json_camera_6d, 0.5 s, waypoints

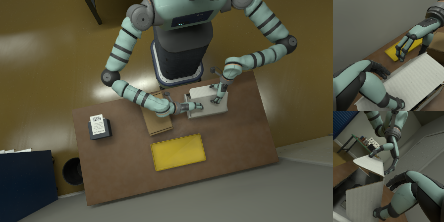R 148 -20 1129, 47 9 88, 88 -8 -46, 56, tips 13 6 105, 17 74 106, 3 74 106. L 235 -89 1115, -36 7 93, -12 -99 3, 60, tips 12 -3 105, 18 -76 105, 3 -75 105. Base. Camera 1975, 0 -14 -99
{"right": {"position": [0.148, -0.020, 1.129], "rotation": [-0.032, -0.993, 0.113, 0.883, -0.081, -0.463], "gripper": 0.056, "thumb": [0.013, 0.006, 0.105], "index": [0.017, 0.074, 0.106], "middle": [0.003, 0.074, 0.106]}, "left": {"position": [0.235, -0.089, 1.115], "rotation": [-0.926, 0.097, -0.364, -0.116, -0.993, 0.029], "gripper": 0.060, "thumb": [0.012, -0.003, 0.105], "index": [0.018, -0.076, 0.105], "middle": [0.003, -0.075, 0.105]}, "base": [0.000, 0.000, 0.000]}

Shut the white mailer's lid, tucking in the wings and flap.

{"right": {"position": [0.156, 0.024, 1.136], "rotation": [-0.157, -0.975, 0.155, 0.895, -0.207, -0.394], "gripper": 0.045, "thumb": [0.013, 0.011, 0.105], "index": [0.017, 0.070, 0.105], "middle": [0.003, 0.068, 0.105]}, "left": {"position": [0.235, -0.089, 1.121], "rotation": [-0.930, 0.068, -0.360, -0.117, -0.986, 0.117], "gripper": 0.038, "thumb": [0.013, -0.012, 0.104], "index": [0.018, -0.069, 0.105], "middle": [0.003, -0.071, 0.105]}, "base": [0.000, 0.000, 0.000]}
